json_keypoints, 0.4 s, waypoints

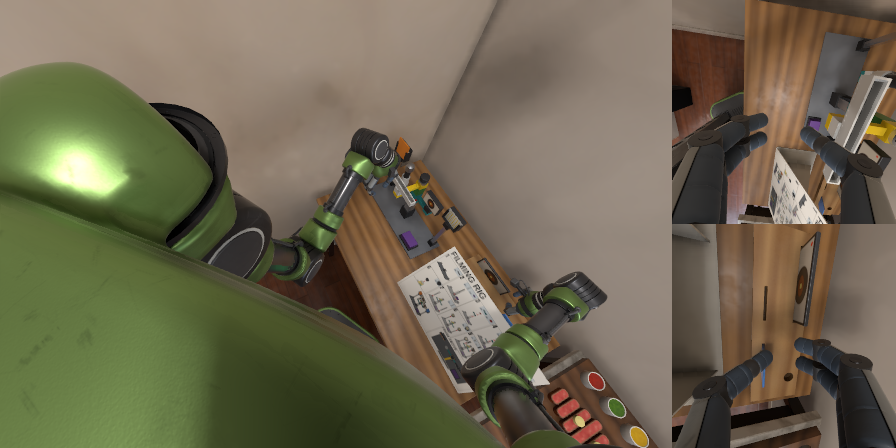R 540 -382 163, 30 -5 -95, 90 -32 30, 24, tips 0 -21 145, 12 20 147, -12 20 146. L 557 198 328, -3 0 -100, 89 -46 -2, 35, tips 0 27 145, 12 -26 146, -12 -26 147. Base. Camera 85 36 1029, 35 25 -90, 58 -81 0
{"right": {"points": [504.3, -375.4, 277.0, 520.1, -375.1, 156.1, 559.5, -388.9, 169.1], "thumb": [0.0, -21.0, 145.2], "index": [11.5, 19.8, 146.5], "middle": [-11.5, 19.7, 146.4]}, "left": {"points": [560.0, 197.6, 447.7, 581.1, 184.8, 327.1, 532.1, 210.3, 328.4], "thumb": [0.0, 26.7, 145.0], "index": [11.5, -25.6, 146.5], "middle": [-11.5, -25.6, 146.9]}, "base": [0.0, 0.0, 0.000]}

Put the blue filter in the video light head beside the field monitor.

{"right": {"points": [471.7, -413.9, 254.4, 479.9, -417.6, 132.8, 516.5, -439.0, 143.8], "thumb": [0.0, -21.1, 145.2], "index": [11.5, 19.9, 146.5], "middle": [-11.5, 19.8, 146.3]}, "left": {"points": [484.4, 252.3, 420.2, 506.5, 242.7, 299.5, 454.7, 262.2, 301.1], "thumb": [0.0, 26.5, 145.0], "index": [11.5, -25.4, 146.4], "middle": [-11.5, -25.7, 146.8]}, "base": [0.0, 0.1, 0.000]}
